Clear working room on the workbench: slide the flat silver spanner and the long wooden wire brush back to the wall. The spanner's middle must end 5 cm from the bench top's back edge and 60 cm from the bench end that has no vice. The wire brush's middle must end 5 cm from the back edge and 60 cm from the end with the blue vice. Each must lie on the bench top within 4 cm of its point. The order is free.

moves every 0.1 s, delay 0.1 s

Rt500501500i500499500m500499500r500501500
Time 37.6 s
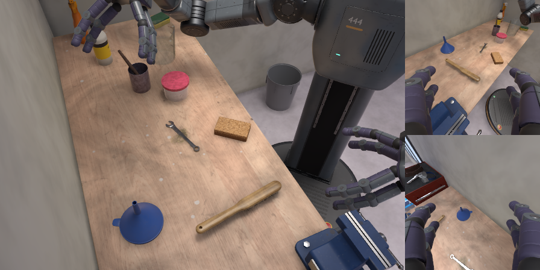C550 R447612409476559423406505533151t522413676i522587676m478587676r478413676e491657518 L577651353427558536543498590151t522588676i522412676m478412676r478588676e699677371

R503506500501501499500t500509500i500491500m500491500r500509500
R506517501504503498500t500512500i500488500m500488500r500512500
R510529502506505496500t500510500i500489500m500489500r500511500
R514539503508507494500t500500501i500497501m500497501r500503501
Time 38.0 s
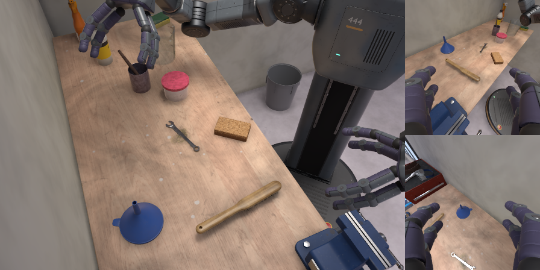C550 R449618410475563426407506537134t522423676i522577676m478577676r478423676e492659518 L577651353427558536543498590151t522588676i522412676m478412676r478588676e699677371

R516546504510508493500t500509502i500484503m500484503r500516503
R517549504510508493500t500500499i500498499m500498499r500502499
R516549504510508493500t500501498r500499498
R516549505510508494500t500502499i500498499m500498499r500502499
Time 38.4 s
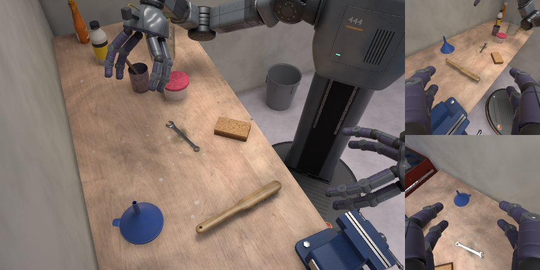C550 R456639412474575439413509549122t522427677i522568677m478568677r478432677e496665521 L577651353427558536543498590151t522588676i522412676m478412676r478588676e699677371

R516549506510507494500t500501500i500503499m500503499r500497499
R517549507510507494500
R517549508509507494500
R516548510509508495500
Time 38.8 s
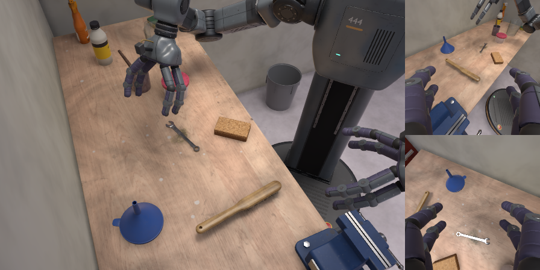C550 R463662415474585454420508560125t522428676i522571676m478571676r478429676e502670525 L577651353427558536543498590151t522588676i522412676m478412676r478588676e699677371

R517548512509508495500
R518548513508507495500
R517546513507506496500
R516544514507506496500e518509511
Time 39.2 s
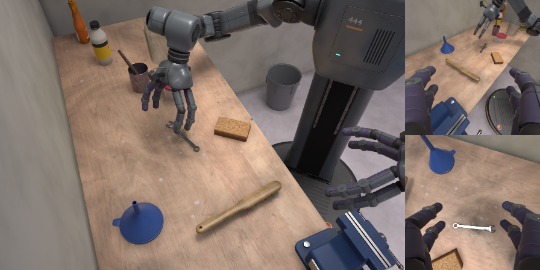C550 R471684421476592468428505570126t522427676i522572676m478572676r478428676e509674531 L577651353427558536543498590151t522588676i522412676m478412676r478588676e699677371

R514537512506506497500
R511527509505504498500
R507516506503502498500
hold
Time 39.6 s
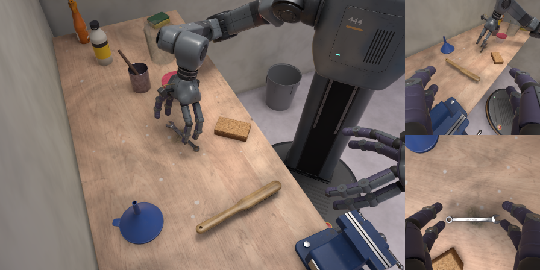C550 R476698426477595478434502575126t522427676i522572676m478572676r478428676e516677536 L577651353427558536543498590151t522588676i522412676m478412676r478588676e699677371

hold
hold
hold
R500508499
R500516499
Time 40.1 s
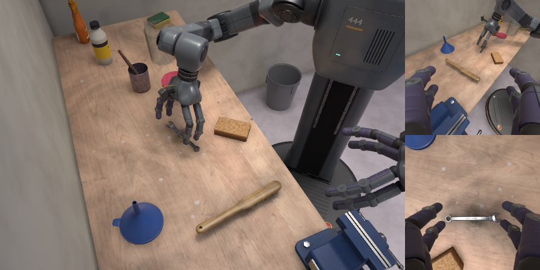C550 R476699427478595478434502575126t522427676i522572676m478572676r478428676e516677536 L577651353427558536543498590151t522588676i522412676m478412676r478588676e699677371

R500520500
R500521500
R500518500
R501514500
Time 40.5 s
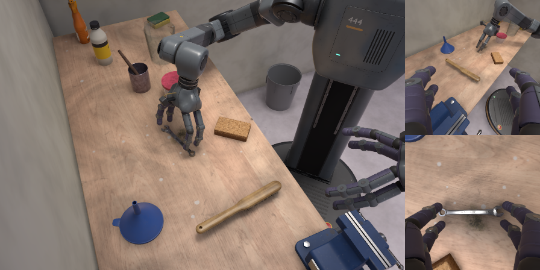C550 R476707426478595478434502575126t522427676i522572676m478572676r478428676e519678538 L577651353427558536543498590151t522588676i522412676m478412676r478588676e699677371

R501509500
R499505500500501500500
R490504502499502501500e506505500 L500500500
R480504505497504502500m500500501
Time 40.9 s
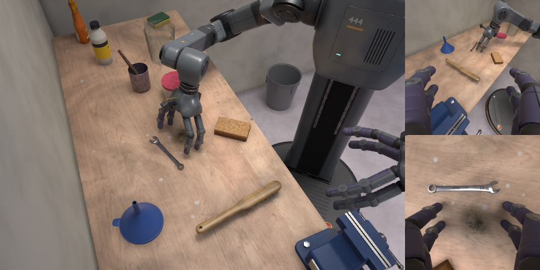C550 R476711426477595479434501576126t522427676i522572676m478573675r478428676e519678538 L578651353427558536543498590151t522588676i522412676m478412676r478588676e699677371

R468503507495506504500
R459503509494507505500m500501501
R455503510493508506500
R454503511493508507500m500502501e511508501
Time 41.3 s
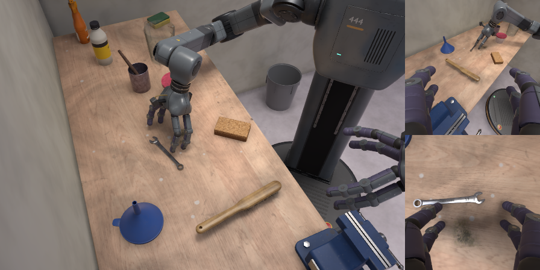C550 R464711428469592477441500581126t522427676i522572676m478572676r478427676e521679539 L578651353427557536543498590151t522588676i522412676m478412676r478588676e699677371

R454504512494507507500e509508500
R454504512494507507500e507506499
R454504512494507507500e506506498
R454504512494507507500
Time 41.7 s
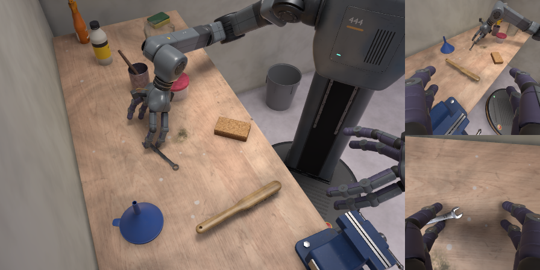C550 R444710433457587476451500587126t522427676i522572676m478574676r478427676e523681538 L578651353427557536543498590151t522588676i522412676m478412676r478588676e699677371

R454504513494507507500
R454504513494507508500
R454504513495506508500
R454504513495506507500m500499500e500505493
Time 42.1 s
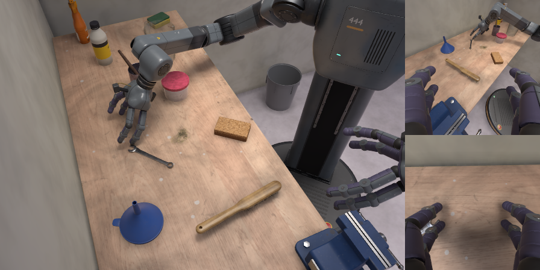C550 R424710438445580476461500592126t522427676i522572676m478574676r478427676e522682537 L578651353427557536543498590151t522588676i522412676m478412676r478588676e699678371

R454504514495505508500e500506492
R455504514495505508500e498505493
R457504514495504508500m500499500e496503493
R459504513496504507500e496502493
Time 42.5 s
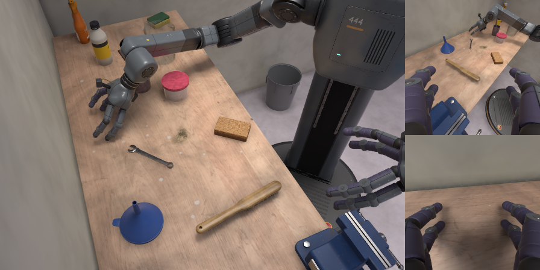C550 R404709443434572478469500595126t522427676i522572676m478573676r478427676e520682534 L578651353427558536543498590151t522588676i522412676m478412676r478588676e699677371

R467504511497503506500e496502493
R477504507497502504500
R487504504
R495504502498500501500
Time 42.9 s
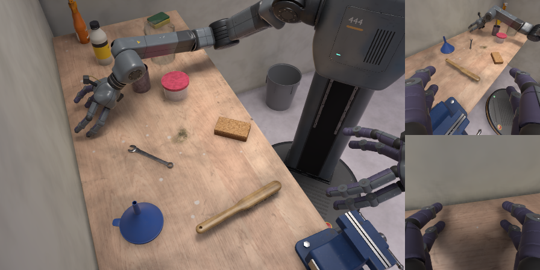C550 R390709447427565480473500596126t522427676i522572676m478572676r478427676e517682531 L578651353427558536543498590151t522588676i522412676m478412676r478588676e699677371

hold
hold
R499492500
R501482499498499499500m500501501
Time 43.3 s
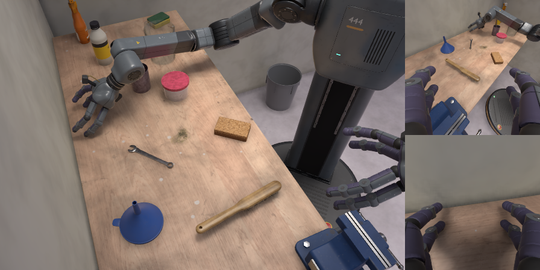C550 R389709447426564480474500596126t522427676i522572676m478572676r478427676e517683531 L578651353427558536543498590151t522588676i522412676m478412676r478588676e699677371

R512476491499495501500
R526478483500490502500
R535483479500487502500m500499500e513501511
R539489476500485501500e515502511
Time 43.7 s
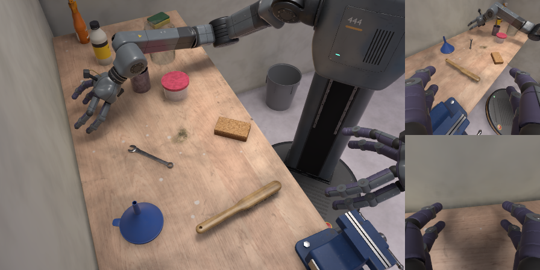C550 R395701444427563473466501594126t522427676i522572676m478574676r478427676e518681534 L577651353427558536543498590151t522588676i522412676m478412676r478588676e699677371

R539495474501485501500e513501511
R539497474501485501500
R540498474501485500500
R540498473501484499500
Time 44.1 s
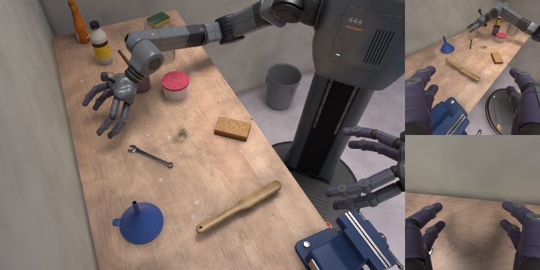C550 R413697432434562458446499584126t522427676i522572676m478572676r478427676e524681538 L577651353427558536543498590151t522588676i522412676m478412676r478588676e699677371

R540500473501484498500
R539501473501485498500
R538501473501485497500
R538500474502484497500
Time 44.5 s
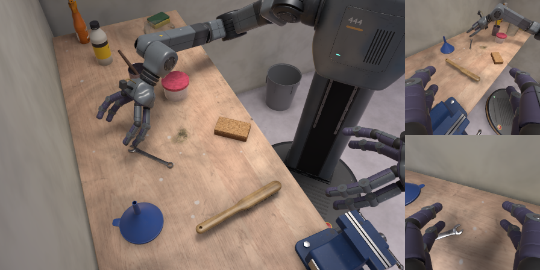C550 R431697420446564446428498569126t522427676i522572676m478572676r478427676e525679542 L577651353427558536543498590151t522588676i522412676m478412676r478588676e699677371

R537499474502485497500e493496498
R534498476501487496500
R526498481500489496500
R518499486500492497500
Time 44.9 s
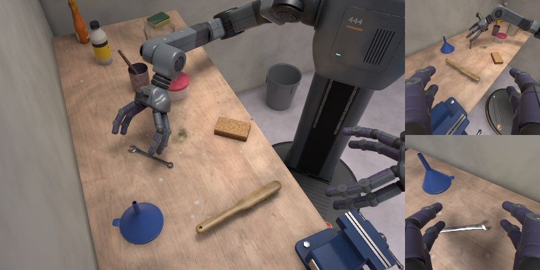C550 R448697409462568437415500552126t522427676i522572676m478572676r478427676e522677541 L578651353427558536543498590151t522588676i522412676m478412676r478588676e699677371

R510500493
R503500498500498499500
R500500500500499500500
hold
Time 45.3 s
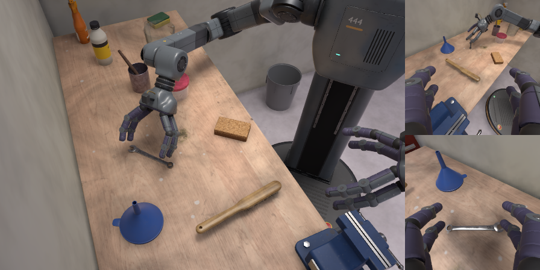C550 R454697405469569435411502545126t522427676i522572676m478572676r478427676e520676541 L577651353427558536543498590151t522588676i522412676m478412676r478588676e699677371

hold
R500509500
R500518500
R499522500500501500500
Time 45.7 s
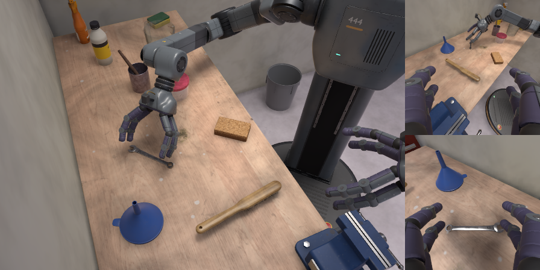C550 R454698405469569435411502545126t522427676i522572676m478572676r478427676e521676541 L578651353427558536543498590151t522588676i522412676m478412676r478588676e699677371

R500522500
R500517500
R500512501
R500507501
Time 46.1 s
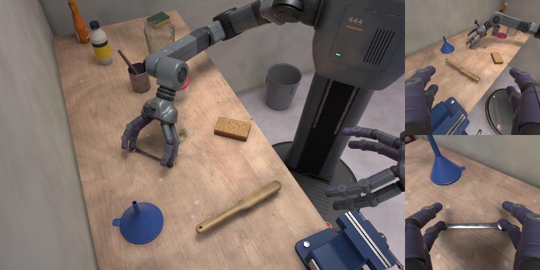C550 R454707405468569435411502546126t522427676i522572676m478572676r478427676e523678541 L577651353427558536543498590151t522588676i522412676m478412676r478588676e699677371

R500506500
hold
hold
hold
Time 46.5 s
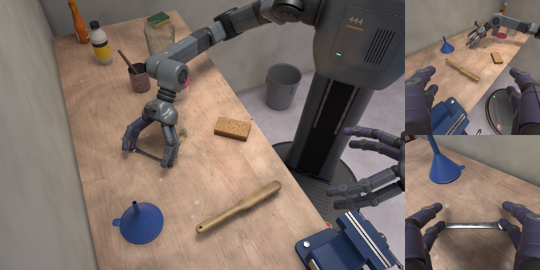C550 R453708405468568435411502546126t522427676i522572676m478573676r478427676e523678541 L578651353427558536543498590151t522588676i522412676m478412676r478588676e699677371

R493506505500503499500m500501500
R485506510500506499500
R476505515500508500500
R470505518500510500500r500503501
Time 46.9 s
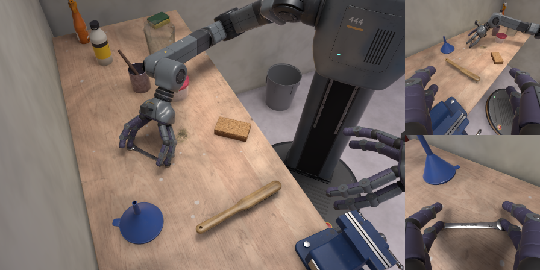C550 R449709407464569436414502551126t522427676i522572676m478573676r478424675e524678541 L578651353427558536543498590151t522588676i522412676m478412676r478588676e699677371

R467505520500512500500r500504502
R466504522500512500500r500505502
R466505522500512500500m500500499r500506502e503506496
R465505522500513501500
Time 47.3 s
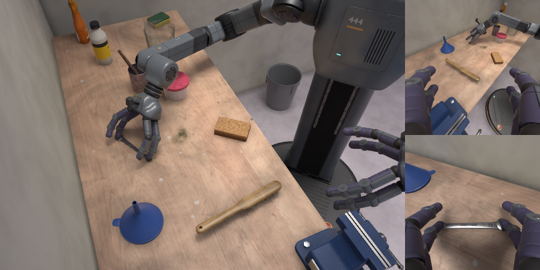C550 R435709416454568443423502564126t522427676i522572676m478573676r478424676e524679541 L578651353427558536543498590151t522588676i522412676m478412676r478588676e699677371

R465505523500513501500r500507502
R466504522500513501500
R467504522500514501500m500500501r500508502
R466504522500514501500m500499501r500508501
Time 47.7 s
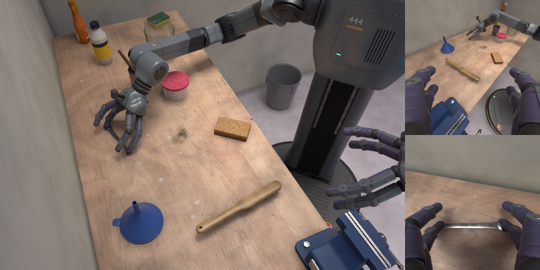C550 R420709425444567452437503578126t522427676i522572676m478574675r478425676e524681539 L578651353427558536543498590151t522588676i522412676m478412676r478588676e699677371

R466505522501514501500
R467505522501514501500r500507501e495506490
R467505524500514502500m500497501
R467505524500513502500m500496501
